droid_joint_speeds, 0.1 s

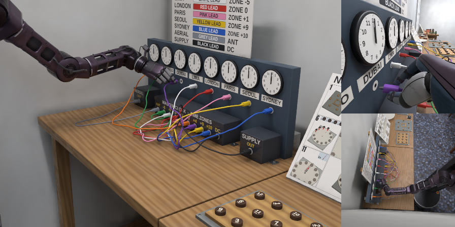R joints 31 33 59 55 -73 -70 120, 236 -744 139, -1 -72 -69, -94 -22 25, 4, tips 12 28 105, 13 51 105, 6 37 54, -8 36 48, -18 35 44. Torso joints 721. Base. Camera -1183 -295 492, 91 -28 -31, -30 -95 0

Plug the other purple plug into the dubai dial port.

[0.06, 0.10, -0.03, -0.20, -0.02, 0.03, 0.09, 1.00, 0.000, 0.000, 0.000, 0.000, 0.000, 0.000, 0.000, 0.000, 0.000, 0.000, 0.000, 0.000, 0.003, -0.003, 0.012, 0.000, 0.000, 0.000, 0.00]
